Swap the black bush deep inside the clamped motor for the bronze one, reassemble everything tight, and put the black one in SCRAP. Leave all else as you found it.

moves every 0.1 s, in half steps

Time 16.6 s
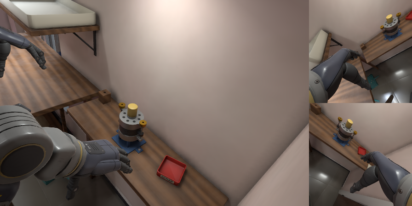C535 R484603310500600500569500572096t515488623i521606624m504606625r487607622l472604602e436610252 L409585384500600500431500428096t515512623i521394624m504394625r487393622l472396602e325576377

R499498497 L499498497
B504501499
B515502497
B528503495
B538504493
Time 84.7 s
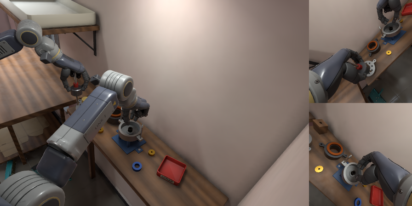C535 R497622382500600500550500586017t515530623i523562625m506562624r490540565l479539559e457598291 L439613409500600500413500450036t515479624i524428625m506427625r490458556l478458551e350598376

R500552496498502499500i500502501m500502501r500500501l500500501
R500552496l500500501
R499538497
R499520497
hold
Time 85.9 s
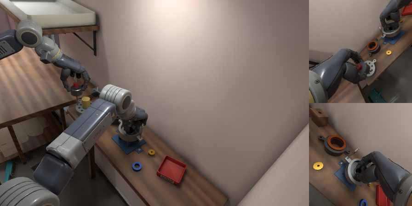C535 R497633382500600500551500586012t515533625i524561626m506560625r490540566l479539560e455600289 L439613409500600500413500450036t515479624i524428625m506427625r490458556l478458551e350598376

Rt500499500m500495500
Rt501505498i499495498m500499499
Rt502515495i499490498m500495497r500500497l500501498 Lt504472492i498516496
Rt502523492i498487497m500491495l501500497
Rt502518494i498490497m500493496r500500497l501501497
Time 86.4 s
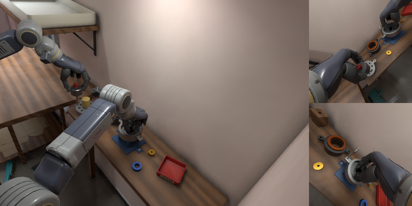C535 R497633382500600500551500586008t515535624i524558626m506558625r490540564l479539558e455600289 L439613409500600500413500450036t516479624i524428625m506428625r490458556l478458551e350598376

R499494497m499492497r500500497l501501497
R499488497m499492496r500500497
R499482497t502518493i498489496r500500497l500500498
R499476497t503520492i498488495m500490495r500500497l500500498
R499470497503500499500t503523491i497487495m500489494l500500498
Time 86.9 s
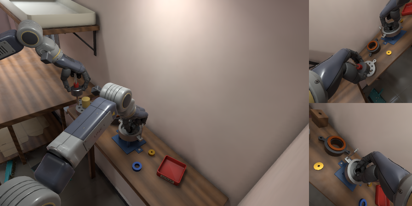C535 R497631382500600499551501586007t515536624i525558626m506558625r490540560l479540554e456600289 L439613409500600499413500450036t516479624i524428625m506428625r490458556l478458551e350598376

R499466497t503523490i497487495r500501497l500501498
R503456495t502516494i497490497m499492496l500501498 L499496497
R507436492
R520420481r500501499l500501499
R536412467
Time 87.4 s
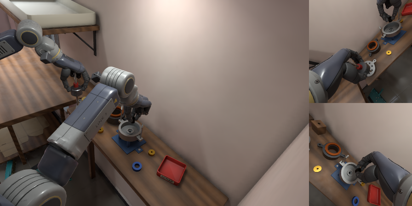C535 R499616380500600500551500586008t515536624i524559626m506558625r490541557l478541551e459597292 L439613409500600499413500450036t516479624i524428625m506428625r490458556l478458551e350598376

R557432451
R574458440r499501499
R582480433 Lt501472492m501514496
R586494431
R584504430
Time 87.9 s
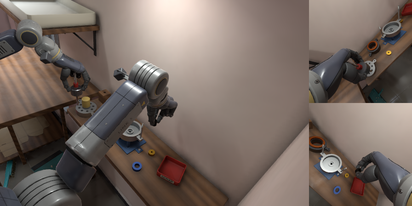C535 R517606367500600500551500586008t515536624i524559626m506558625r490542556l478542551e467594289 L439613409500600500413500450036t516479624i524428625m506427626r490458556l478458551e350598376

R582514433
R571540441t501517494i498489495r500501500
R557566451
R536588467t502519493i498488495m500491496
R522594480t502522491i497487495m500490495
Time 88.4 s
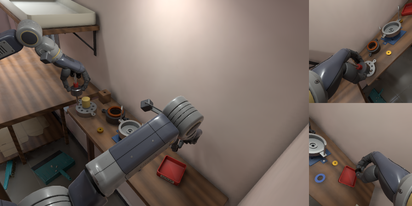C535 R537620351500600500551500586007t515536624i524558625m506558625r490543556l478542551e470596282 L439612409500600500413500450036t515479624i524428625m507427626r490458556l478458551e350598376

R510584490t503523490m500489494
R503564495t503523491m500489495
R499534497 Lt503472492i497515496m499514495
Rt501516494i498489496m500492496
hold
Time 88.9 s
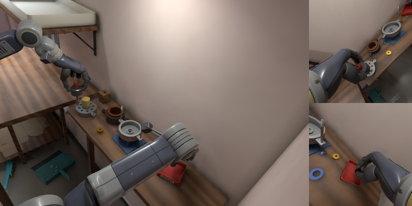C535 R538634350500600500551500586008t515536624i524559625m506558625r490543556l478542551e467599280 L439613409500600500413500450036t515479624i523428625m506427626r490458556l478458551e350598376

hold
Rt501516495i498490497
hold
R497498501
hold
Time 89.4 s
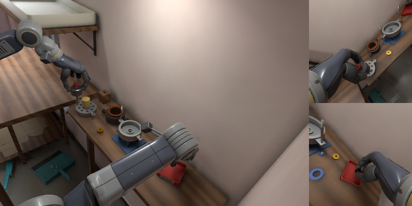C535 R538634350500600500551500586008t515535624i524558626m506558625r490543556l478542551e467599280 L439613409500600500413500450036t515479624i523428625m506428626r490458556l478458551e350598376

hold
hold
R498526495500498500500t501515495i498491497m499493497
R499552490t501513495i498492497m499494497
R498554492t501512496
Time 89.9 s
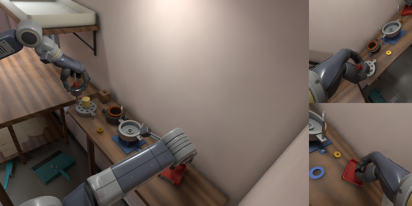C535 R538640349500600500550500586008t515535624i524558626m506558625r490543556l478542551e466599279 L439613409500600500413500450036t515479624i523428625m506428626r490458556l478458551e350598376

R498536495t501511496i498493497
R496518498m500495498
R498504499t501511497i499493498
Rt501512496
Rt501513496
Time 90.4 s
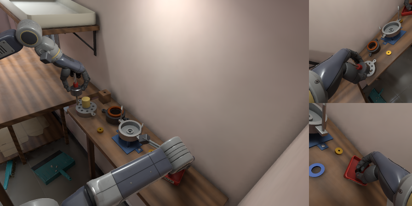C535 R538645349500600500551500586008t515535624i524558626m505558624r490543556l478542551e466600279 L439612409500600500413500450036t515479624i523428625m506428626r490458556l478458551e350598376

Rt501511497i499494498m500496498
Rt500503499i499498499m500499499
Rt500499500i500501500m500501500
Rt500498500i500503500m500502500
Rt500497500i500504500m500503500
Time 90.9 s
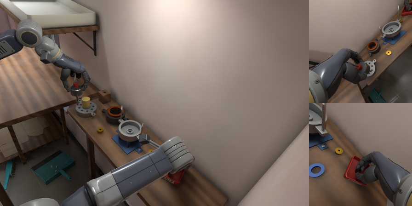C535 R538645349500600500551500586011t514533624i524559626m505559624r490543556l478542551e466600279 L439613409500600500413500450036t515479624i523428625m506428626r490458556l478458551e350598376

Rt500496500i500504500m500504500
Ri500503500m500504500
Ri500503500r500498503l501498503
R499494497m501502501r500497504l500499503
R499474497r500498507l500499504
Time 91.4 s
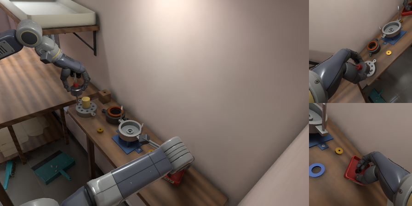C535 R538645349500600500550500586020t514529624i524565625m506564625r490541559l478541553e466600279 L439612409500600500413500450036t515479624i523428625m506428626r490458556l478458551e350598376

R499454493l500499502
R505452471500504500500r500499503l500500502
R510464444500510500500r500500502l501498503
R517482420500514500500t501500500i499500500r500500502
R520494406500516500500l501499503
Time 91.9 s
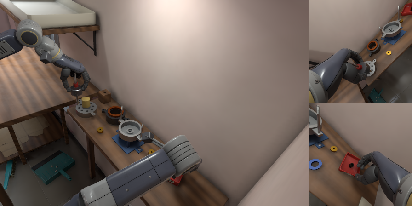C535 R540636339500600500556500583021t515529624i524565626m506565625r490540565l478539558e465602275 L439613409500600500413500450036t515479624i523428625m506428626r490458556l478458551e350598376

R523498401500516500500r500500501
R523498401500516500500r500500501
R522498402500516500500
R519500408499516502500
R515500424499512502500
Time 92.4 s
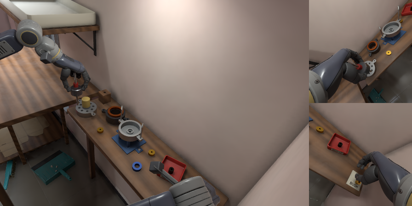C535 R546636313500600500568500573021t515529624i523565626m506565625r490540566l479539559e461606267 L439612409500600500413500450036t515479624i523428625m506428626r490458556l478458551e350598376

R512498441500510500500
R505498466
hold
hold
hold
hold
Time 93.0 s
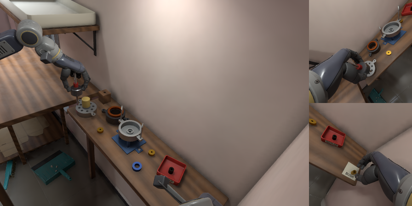C535 R548636305500600500571500570021t515529624i523565626m506565625r490540566l479539559e460606265 L439613409500600500413500450036t515479624i523428625m506428626r490458556l478458551e350598376

R500520500t500498500i500502500m500502500 Lt501472492m500514495
R500542500
R498544499
R496532498
R496516498
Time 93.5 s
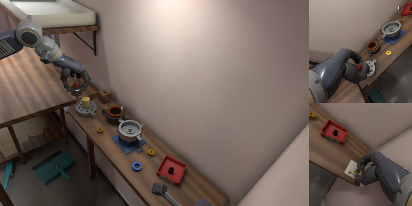C535 R548644305500600500571500570025t515527624i523567626m506567625r490540566l479539559e459607265 L439612409500600500413500450036t515479624i523428625m506428626r490458556l478458551e350598376

hold
hold
Rt500504500i500495500m500496500
Rt500505500m500495500
Rt500505500i500494500m500495500
Rt500504500i500494500m500495500
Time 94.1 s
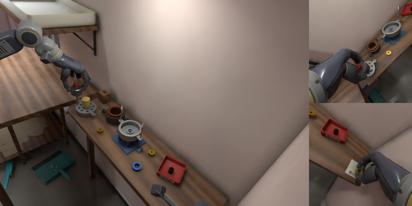C535 R548645305500600500571500570016t515531624i523562626m506562625r490540566l479539559e458607265 L439613409500600500413500450036t515479624i523428625m506428626r490458556l478458551e350598376

Rt500504500i500494500m500495500
Rt500499500i500498500m500495500
Rt500504499i500497499m500498499
R498500499t501512496i499495497m500496497r500501498l500501498
Rt502519494i499492497m499494496r500500497l501500497
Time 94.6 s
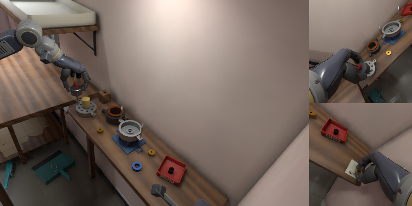C535 R548645305500600500571500570011t515532624i524558625m507559625r490540566l479539559e459607265 L439613409500600500413500450036t515479624i523428625m506428626r490458556l478458551e350598376

Rt502520493i498492497m499492496r500500497l501500497
R498494499t502518494i498491497r500500497l501501497
R498474499r500500497l501500498
R498448499r500500497l500500498
R497420501r500500497l500500498
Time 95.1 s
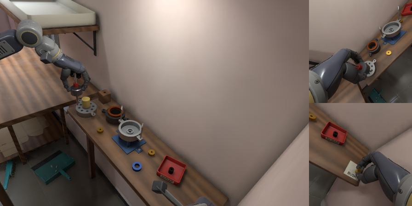C535 R548641305500600500571500570009t515534624i524558625m506559625r490540561l479540555e459606265 L439613409500600500413500450036t515479624i523428625m506428626r490458556l478458551e350598376

R493402505
R488392514r500501497l500501498
R483394523
R472402539500498500500
R459418557500494500500r500501499l500501499
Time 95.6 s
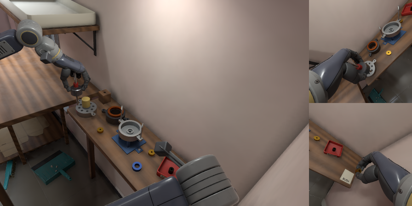C535 R545612311500600500571499571009t515534624i524557625m506559625r490541557l479540552e467602269 L439612409500600500413500450036t515479624i523428625m506428626r490458556l478458551e350598376

R448450574500490500500
R439478585499490502500
R436494591499490502500r500501499
R438496592500490500500
R435498592502490501500
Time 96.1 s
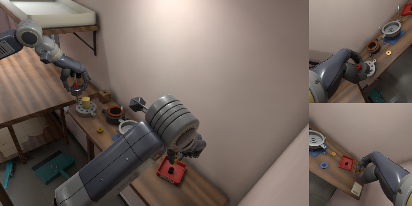C535 R531606331500600499565500576009t515534624i524557625m506559625r490542556l478541551e465601276 L439613409500600500413500450036t515479624i523428625m506428626r490458556l478458551e350598376

R435500592502490501500 Lt503472492i499514497m500515495
R436500591500492500500
R436498591501492498500
R438496592501490498500
R436500591502490501500e499482536
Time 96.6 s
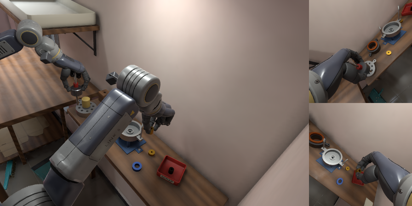C535 R514606357500600500558500581009t515534624i524557625m506559625r490542556l478541551e463599286 L439613409500600500413500450036t515479624i524428626m506428626r490458556l478458551e350598376

R437510589502490501500
R440524584500488500500
R452550570
R466574550
R479578525
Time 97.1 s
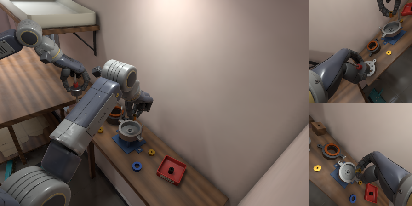C535 R498616381500600499551501586009t515534624i524557625m506559625r490542556l478541551e459597292 L439613409500600500413500450036t515479624i524428626m506428626r490458556l478458551e350598376

R492564507503500499500
R498536499
hold
R500498496
hold
hold
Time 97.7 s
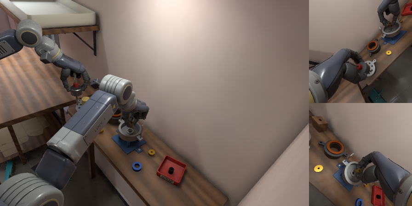C535 R497625382500600500551500586009t515534624i524557625m506559625r490542556l478541551e457599290 L439613409500600500413500450036t515479624i524428626m506428626r490458556l478458551e350598376

hold
R500498496
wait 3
R500506496508500498500
R498514495516500495500
R498516495519498494500
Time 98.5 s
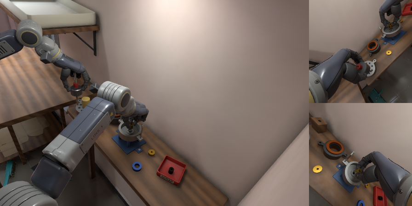C535 R497627382502600507551492586009t515534624i524557625m506559625r490542556l478541551e455601287 L439613409500600500413500450036t515479624i524428626m506428626r490458556l478458551e350598376

R497516496521498495500
R497516494524500490500
R496516491526500487500
R495512493516500491500
R498506495
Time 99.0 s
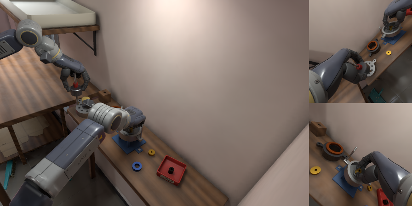C535 R497631381510596524549474583009t515534624i524557625m506559625r490542556l478541551e449607278 L439612409500600500413500450036t515479624i524428626m506428626r490458556l478458551e350598376

R497502496
R497502494
R494500490
R494500490499500502500
R498500495489500508500
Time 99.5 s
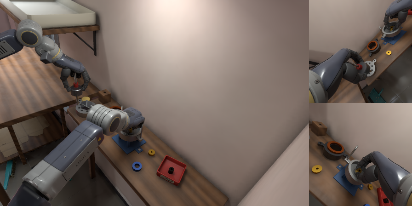C535 R496632380509597524549475583009t515535624i524558625m506560625r490542556l478541551e448608277 L439613409500600500413500450036t515479624i524428626m506428626r490458556l478458551e350598376

R502500501477500513500
R504500505471500516500 Lt504472492m500515494
R503500506472502517500
R503500504484516512500
R502500501494530503500
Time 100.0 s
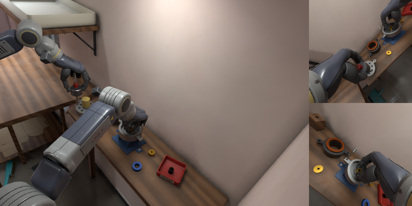C535 R497632382498600505557497582008t514535624i524558625m506559625r490542556l478541551e455602287 L439613409500600500413500450036t517480624i524428626m507428625r490458556l478458551e350598376

R500502500498536499500
R501504498500532500500
R501506498500506500500t505516494i498491497m500491496r499501499
R501508498500482500500
R501508498500480500500 Lt501471492m499514495
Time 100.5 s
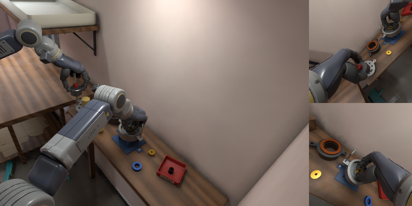C535 R497633382499600505564497577008t514535623i524557625m506558625r490543556l478541551e453601289 L439612409500600500413500450036t517480624i524428626m507428625r490458556l478458551e350598376

hold
hold
hold
R499506497t502509498i499496499m500496499
Rt500501500i500501500m500500501
Rt500499500i500502500m500502500
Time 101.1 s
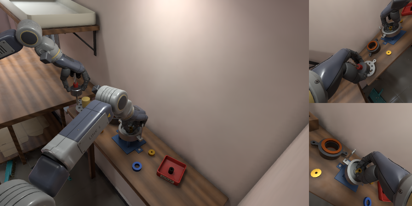C535 R497633382498600505563497578010t514533624i524558626m506559625r490543556l478541551e454601288 L439613409500600500413500450036t516480624i524428626m506428625r490458556l478458551e350598376

Rt500498500i500503500m500503500
Rt500497500i500503500m500504500
Rt500494500i500508500m500508501r500499502l500499502
Rt500494500m500509501r501497503l501497503 Lt500472491
R499494497t501497500m500510501r500499505l501498505
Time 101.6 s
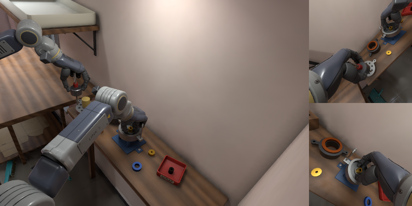C535 R497634382498600504563498578021t514527624i524566625m506561624r490542558l478540553e454602288 L439612409500600500413500450036t516479624i524428626m506428625r490458556l478458551e350598376

R500472500m501511502r500499503
R503444499m501510502r500501505l500500503
R504420489m500502501
R507406474500498500500m500497500l500500502
R515414449498494499500m500496500r500500502
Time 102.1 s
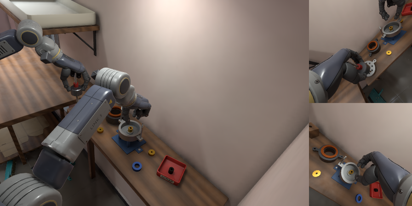C535 R499615379499600504561497579027t515527624i524567625m506570625r490542564l478539558e456599290 L439613409500600500413500450036t514479624i524428626m506428625r490458556l478458551e350598376

R524434424496490498500m500497500l501500502
R531472407496486500500r500499501
R532506404496484500500r500499501
R527546417496486500500
R520576435496490498500 Lt503472492i498514496
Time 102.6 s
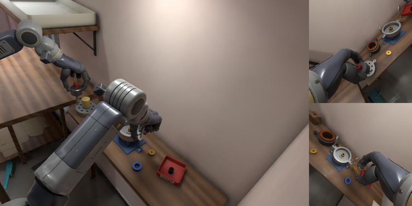C535 R506616356500600501552500586026t515526624i524567625m506567626r490541566l479539559e457604280 L439612409500600500413500450036t514479624i524428626m506428625r490458556l478458551e350598376

R511594458
R507598474
R503586486
R501566494500500500500
R499534497
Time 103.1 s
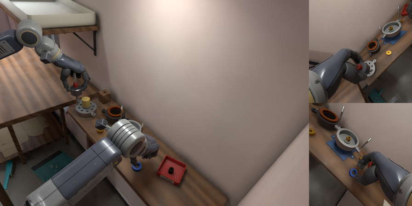C535 R508637351500600500551500586026t515526624i524567625m506567626r490540566l479539559e449609271 L439613409500600500413500450036t515480624i523428625m506428625r490458556l478458551e350598376

R498510499
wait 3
R499498497
Rt500499501i500502501m500499499
Rt500491502i499511502m499492494
Rt500477502i497525502m499481478
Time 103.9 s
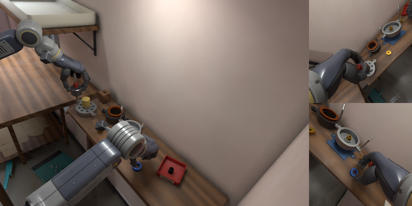C535 R508639351500600500551500586029t515524625i524571627m506565623r490540566l479539559e449609271 L439613409500600500413500450036t515480624i523428625m506428625r490458556l478458551e350598376

Rt500468499i493531498m499480463
Rt500471497i493525496m499488462
Rm500494476
Rm501498488
Ri499502499m501499494
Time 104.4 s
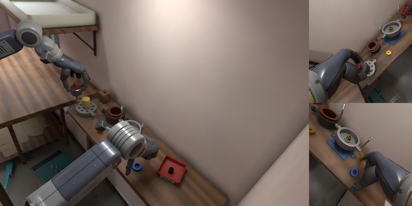C535 R508639351500600500551500586070t515489623i516605624m505543578r490540566l479539559e449609271 L439613409500600500413500450036t515480624i523428625m506428625r490458556l478458551e350598376

hold
R498510499t500508501i499492501
R498528499t500511502i499484502
R498538499t500515501i500483501
R498534499t500512500i500487500
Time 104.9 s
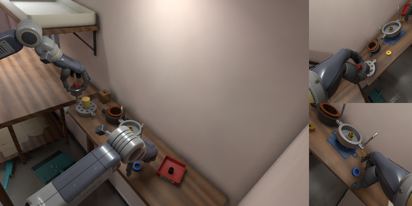C535 R508644351500600500551500586053t515499625i515591625m506543575r490540566l479539559e448610270 L439613409500600500413500450036t515480624i523428625m506428625r490458556l478458551e350598376

R498524499t500510500i500488500
Rt500511499i500487500
Rt500511500i500490500
Rt500510500i500495500
Rt500504500i500495500m500500499
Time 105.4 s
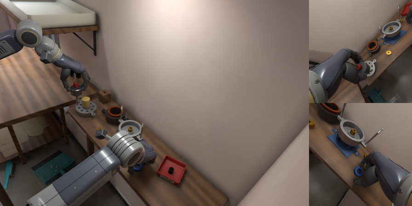C535 R508647352500600500551500586029t515515624i515575625m506543575r490540566l479539559e447610270 L439613409500600500413500450036t515480624i523428625m506428625r490458556l478458551e350598376

Rt501518496i502479495m500500497r500500498l500501498
Rt500503500i500499500m500501500r500500501l500500501
Rm500500501r500500501l500500501
Rt499497501i499508501
Rt500498500
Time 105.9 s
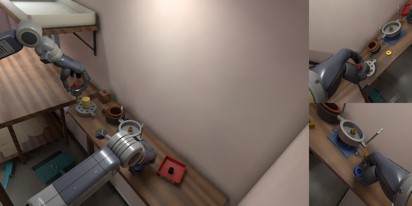C535 R508647352500600500551500586021t515521624i515571625m506544574r490540566l479539560e447610270 L439613409500600500413500450036t515480624i523428625m506428625r490458556l478458551e350598376

Rt500499500i500501500
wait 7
Rt500506500i500495500
hold
Rt500505500i500495500
Rt500504500i500495500
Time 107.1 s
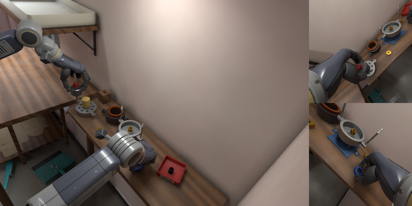C535 R508647352500600500551500586016t515525625i515569626m506543574r490541566l479539560e447610270 L439613409500600500413500450036t515480624i523428625m506428625r490458556l478458551e350598376

Rt500502499i500497499
Rt501506498i501494498m500500498r500500498l500500498
R499488497t501507498i501494498m500500497r500500497
R499466497m500500497l501500497
R498440499i500494499m500500497r500500497
R497420501t500506499m500500497r500500497l501501497
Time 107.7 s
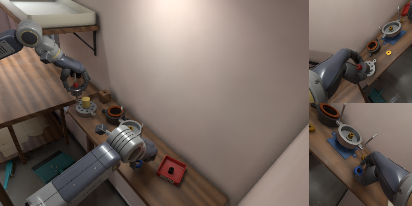C535 R508640352500600500551500586015t515526624i515568625m506543571r490540563l479539557e448609271 L439613409500600500413500450036t515480624i523428625m506428625r490458556l478458551e350598376

R497408505m500500497r500500497
R494402511
R491400520m500500497r500500497l500500498
R488402530
R483416548
